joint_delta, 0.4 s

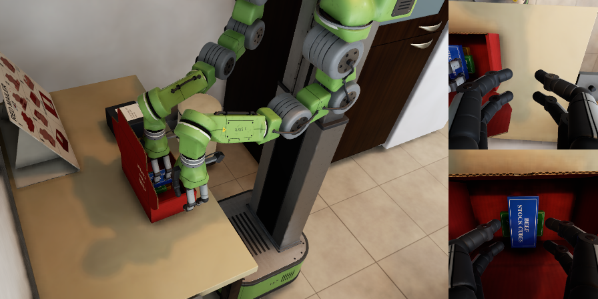R joints -29 -4 70 33 43 -123 -20, 489 34 86, 1 1 -100, -3 100 1, 61, tips 19 -38 147, 18 38 147, -18 38 147, -18 -38 146. L joints 6 -26 95 43 61 -146 -35, 474 232 174, 0 -3 -100, -2 100 -3, 30, tips 18 23 146, 18 -23 147, -18 -22 146, -18 23 147. Torso joints 778. Base. Camera 814 858 1062, -40 -59 -70, -87 47 11

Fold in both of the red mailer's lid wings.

R532420647508593376550501t500499500i500501500m500500500r500500500 L499498502501500499501499t500500500i500500500m500500500r500500499 B500500500
